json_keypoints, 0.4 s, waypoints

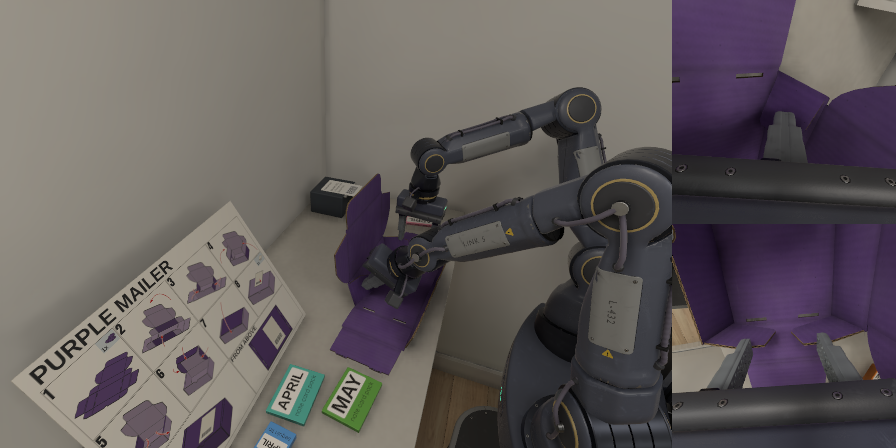R 453 -142 79, 1 0 -100, 100 2 1, 67. L 502 40 50, 61 -18 -77, 79 17 59, 0. Base. Camera 261 641 628, 40 -74 -54, -88 -48 0
{"right": {"points": [452.2, -141.5, 198.8, 409.8, -142.8, 78.4, 496.7, -140.8, 79.1]}, "left": {"points": [429.2, 61.2, 142.9, 510.3, 41.3, 56.1, 494.4, 38.0, 44.4]}, "base": [0.0, 0.0, 0.000]}

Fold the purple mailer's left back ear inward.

{"right": {"points": [452.2, -142.1, 189.3, 407.6, -142.9, 69.4, 496.3, -141.2, 69.2]}, "left": {"points": [407.7, 106.9, 150.2, 488.8, 87.0, 63.4, 472.9, 83.6, 51.6]}, "base": [-0.3, -0.1, 0.000]}
